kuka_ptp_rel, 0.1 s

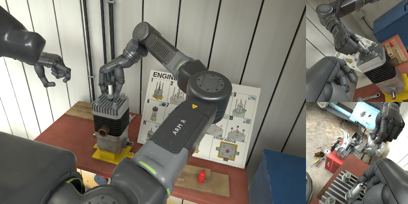R joints 114 21 -89 70 137 -84 -41, 486 -14 254, -26 -4 -96, -13 99 0, 7, tips 14 31 124, 15 61 125, 7 45 63, -10 43 56, -22 42 51. L joints 117 66 -92 109 134 -50 -38, 468 163 262, 11 -36 -93, -29 88 -37, 17, tips 17 -24 106, 17 -69 108, 6 -44 74, -10 -40 66, -21 -39 59. Torso joints 187. Base. Camera -108 -326 633, 82 23 -52, 30 -95 5

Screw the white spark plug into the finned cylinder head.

R: PTP_REL {A1 1.16, A2 1.77, A3 -1.52, A4 2.93, A5 -0.29, A6 3.82, A7 3.62}
R: GRIP(0.0)
